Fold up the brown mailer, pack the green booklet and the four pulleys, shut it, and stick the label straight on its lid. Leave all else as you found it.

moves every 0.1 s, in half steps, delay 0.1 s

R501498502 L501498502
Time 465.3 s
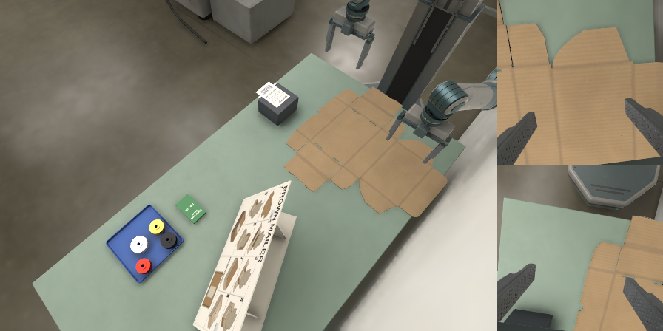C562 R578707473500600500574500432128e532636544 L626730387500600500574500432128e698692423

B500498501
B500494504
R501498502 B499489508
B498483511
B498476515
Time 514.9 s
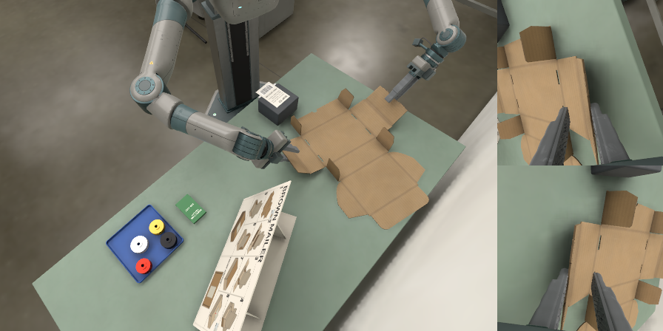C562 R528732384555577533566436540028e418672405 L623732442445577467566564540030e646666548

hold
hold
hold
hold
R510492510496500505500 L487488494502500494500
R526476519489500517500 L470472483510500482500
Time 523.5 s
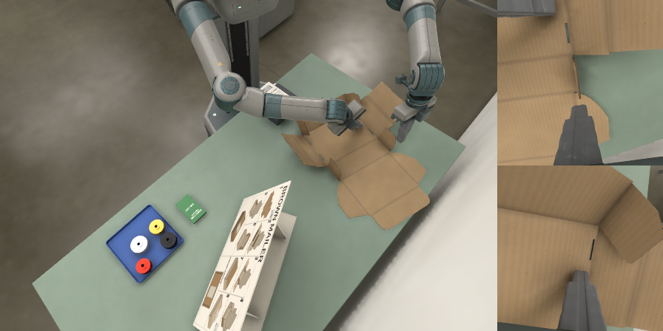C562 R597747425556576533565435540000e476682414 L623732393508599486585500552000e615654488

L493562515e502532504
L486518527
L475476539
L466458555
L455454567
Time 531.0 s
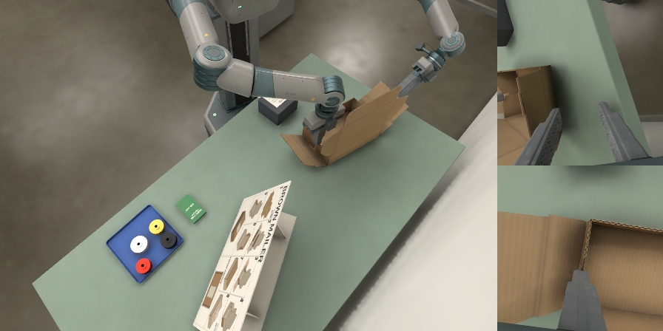C562 R551734397501600500585500552000e468649405 L627739447435565460555576534055e645673551

L393458435510500485500
L393464435511500483500e494466441
L400476439511500480500e492462428
L412486446513500477500e489458426
L438492462510500482500e490466440
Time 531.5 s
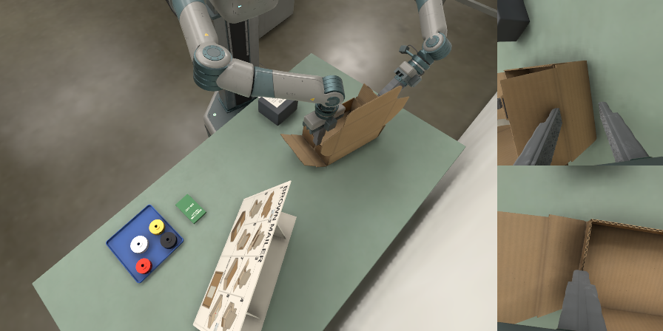C562 R551734397501600500585500552000e468649405 L607732434440572464561570538055e644667542

Le492480460
R495522503
L488500495
hold
hold
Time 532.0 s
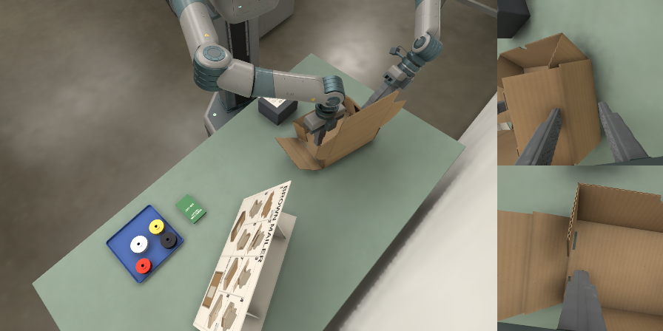C562 R551734397501600499586500552000e468649405 L600731430446578467566563541054e644662536

hold
hold
L493500496500500500460
L493500496500500500460
L494500498501500498460
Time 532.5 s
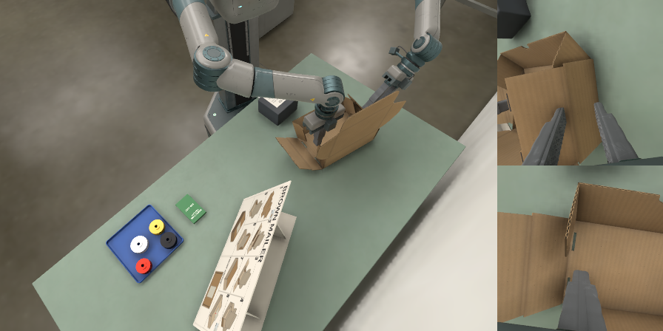C562 R551735397501600499586500552000e467649405 L600730430446577467566563540027e644662535

L500504500501500498486
hold
hold
L509490505
L525464513
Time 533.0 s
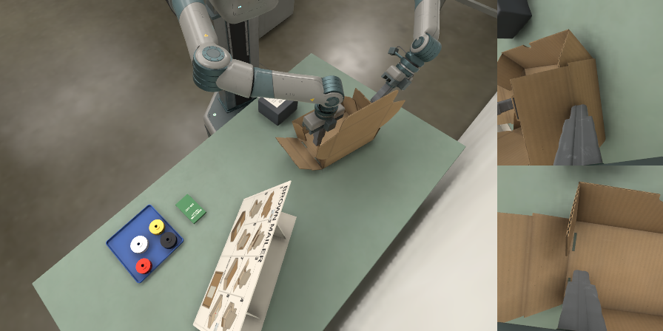C562 R551735397501600499586500552000e468649405 L599731430447578467567563541000e643662535

L542434524500500500500
L552416535
L544414538504500495500
L522420536509500486500
L490432531516502474500
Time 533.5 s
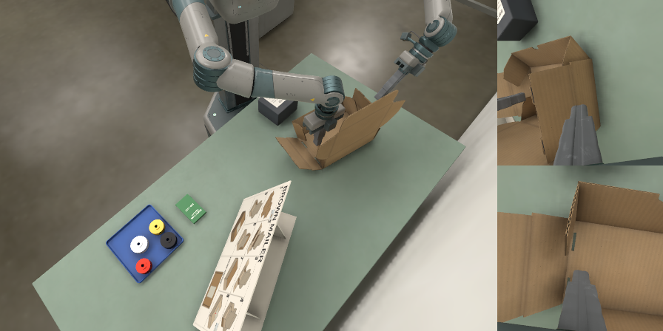C562 R551735397501600499585500552000e468649405 L607718435448579467567562541000e646657541

L464446525522502464500
L449464518526502459500e485424446
L446484512528500456500e476426426
L446502510528500456500
L445518507527500455500
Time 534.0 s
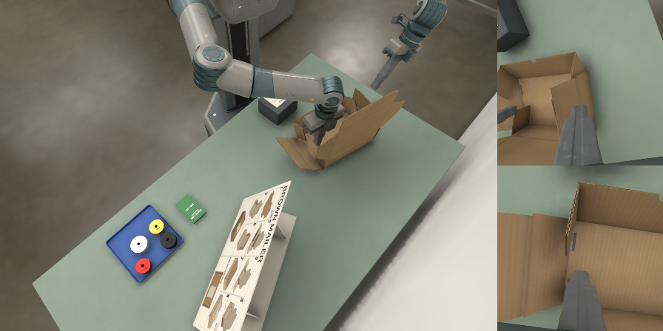C562 R551735397501600499585500552000e468649405 L599710439471594483580533549000e643641532

L445528504527502455500
L443532503527502455500
L453526500523500462500
L469516500515500476500
hold
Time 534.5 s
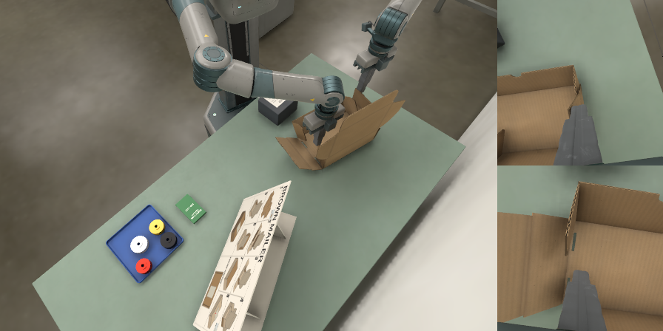C562 R551735397501600499585499552000e468649405 L590715440499600499586502552000e634634513

hold
hold
hold
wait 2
L497502500
hold
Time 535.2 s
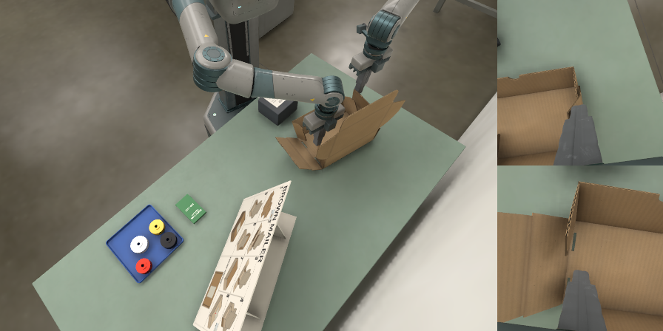C562 R551735397501600499585500552000e468649405 L589715440500600500586500552000e633634512

hold
hold
hold
L507504514
L517508530
L523510545
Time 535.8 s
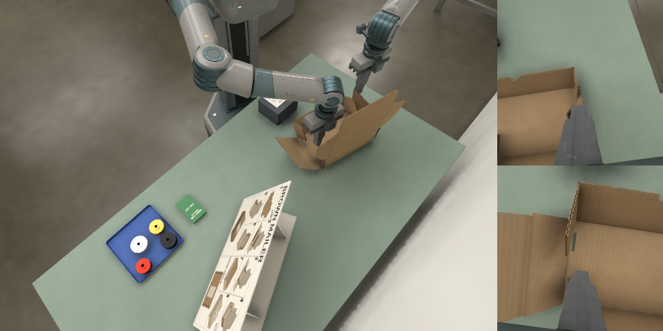C562 R551735397501600499585499552000e468649405 L590716441500600500586500552000e634634513

L521510553e523502542
L511510556
L498510550
L479510519
L467510481
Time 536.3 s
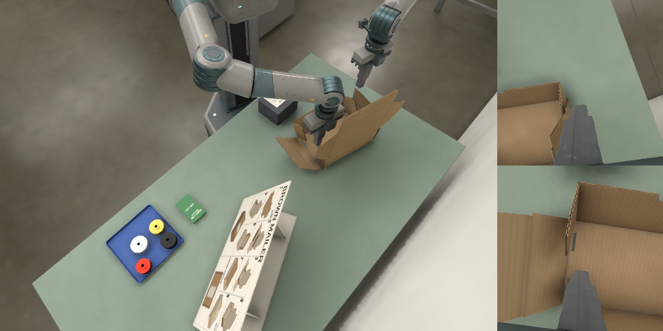C562 R551735397501600499585500552000e468649405 L592718451500600500586500551000e638635521

L473512444
L486512426501498498500
L497510441
L501506464
hold
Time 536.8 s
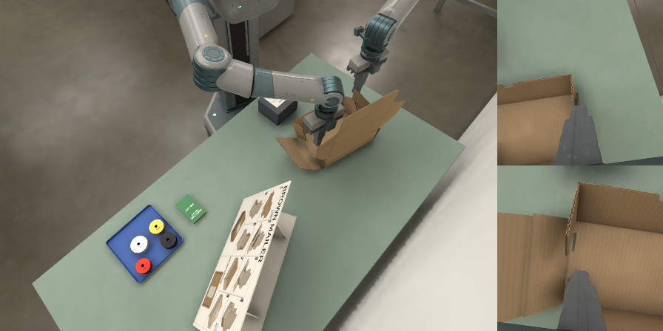C562 R551735397501600499585500552000e468649405 L589720442500600501585499552000e633637511

hold
hold
L497500497
L492500506
L485500521
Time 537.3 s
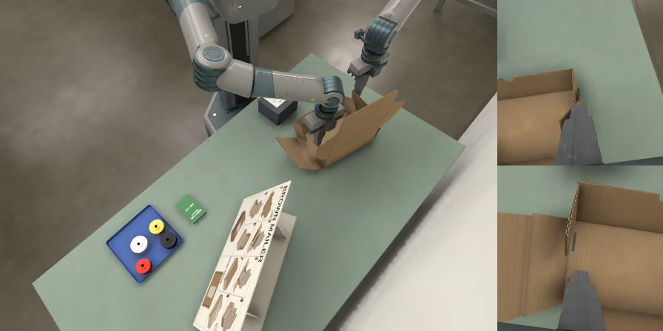C562 R551735397501600499585500552000e468649405 L589721441500600500585499552000e633637511

L477500538e507494514
L472500547e509492518
L465500536
L457502511
L450500485
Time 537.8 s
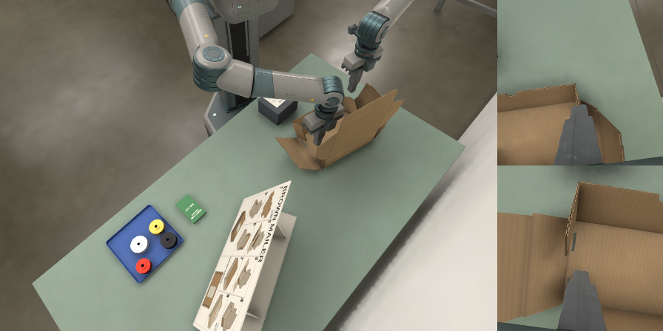C562 R551735397501600499585500552000e468649405 L585721447501600500585500552000e634635513

L446500468
L458500460
L483500455
L509500448
L524500445
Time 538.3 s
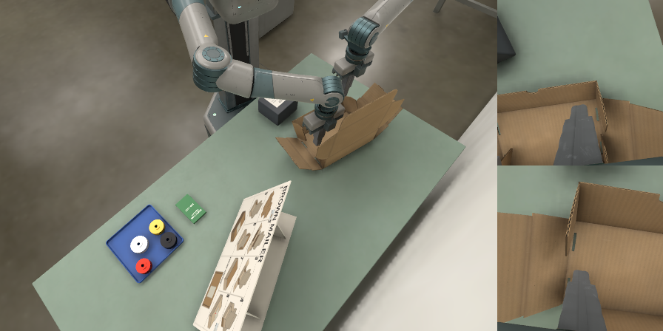C562 R551735397501600499585499552000e468649405 L578721439500600500585499552000e629636505

L536500460
L549500488e510502513
L560500515e525498536
L569500533
L571500540
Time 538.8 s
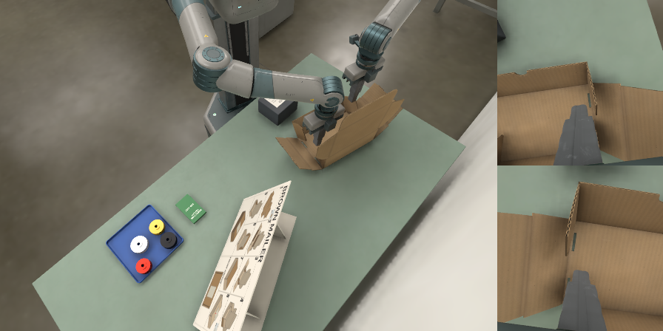C562 R551735397501600499585499552000e468649405 L587721437500600500585500552000e631637508

L569500542
L548502529
L511502512
L477502494
L454500483
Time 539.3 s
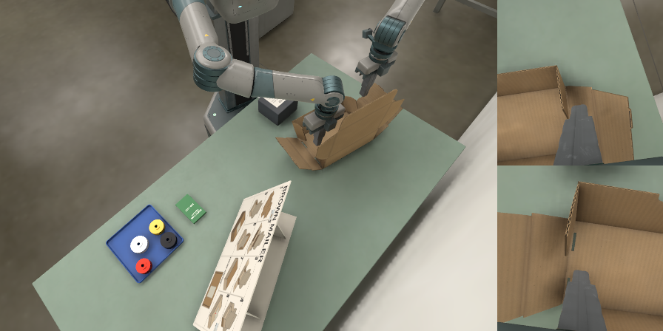C562 R551735397501600499586500552000e468649405 L596722442500600500585500552000e636637515

L456500484
L469500490
L485500496
hold
hold
